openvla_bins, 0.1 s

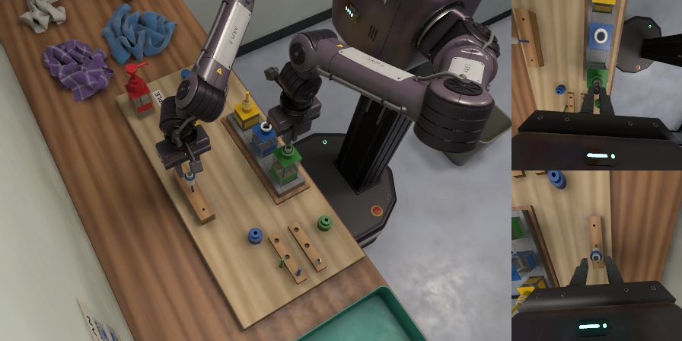R -162 -5 1109, -2 49 87, -86 43 -27, 32. L 80 -78 1094, -3 48 88, 86 -43 27, 9. Base. Camera 1168, 3 -48 -88

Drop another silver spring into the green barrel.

128 128 128 128 128 128 75 128 128 128 128 128 128 17 128 128 128
